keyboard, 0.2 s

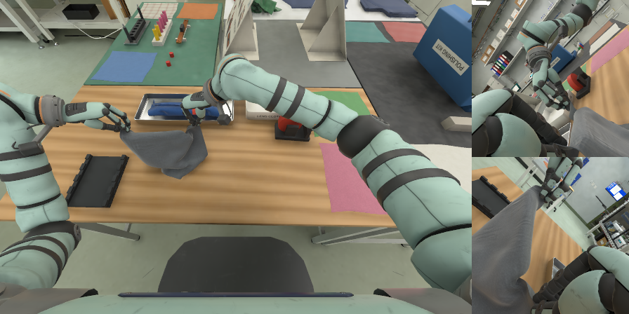R -120 388 351, -16 99 4, -96 -16 25, 0, tips 13 31 105, 18 41 105, 5 43 106. L -286 352 296, 39 91 15, -84 42 -34, 0, tips 9 -33 105, 16 -41 105, 4 -42 106. Base. Head 0 52. Camera 1349, 0 86 51, 100 0 0

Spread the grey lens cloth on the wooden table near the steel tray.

R> d17 r20 s2 i1 e1 j2 L> d11 r15 w5 e1
